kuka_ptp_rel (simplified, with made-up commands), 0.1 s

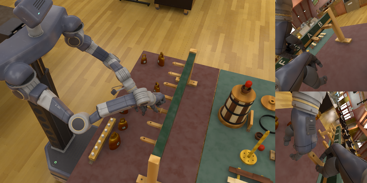R joints 2 72 -51 49 72 -70 -66, 644 52 256, 34 1 -94, -3 100 0, 5, tips 16 32 124, 15 60 126, 7 44 67, -10 42 59, -21 40 54. L joints 29 42 -64 98 22 -70 24, 547 42 190, 14 -6 -99, -91 38 -15, 18, tips 15 -24 124, 15 -70 125, 6 -43 74, -10 -41 67, -21 -39 60. Torso joints 607. Base. Camera 815 -703 1256, -24 62 -75, 93 36 0

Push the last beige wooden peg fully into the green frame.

R: PTP_REL {A1 -0.14, A2 0.08, A3 0.08, A4 -0.49, A5 0.08, A6 0.08, A7 -0.34}
R: GRIP(0.0)
R: SET_thumb({thumb_x -0.2, thumb_y 2.2, thumb_z -0.1})
R: SET_index({index_x 1.0, index_y -1.1, index_z 0.0})
R: SET_middle({middle_x 0.0, middle_y -0.2, middle_z -1.6})
R: SET_ring({ring_x 0.2, ring_y 0.8, ring_z -1.5})
R: SET_little({little_x -0.4, little_y 0.7, little_z -1.6})
L: PTP_REL {A1 -0.08, A2 0.23, A3 0.22, A4 -0.64, A5 0.32, A6 0.40, A7 -0.33}
L: GRIP(18.1)
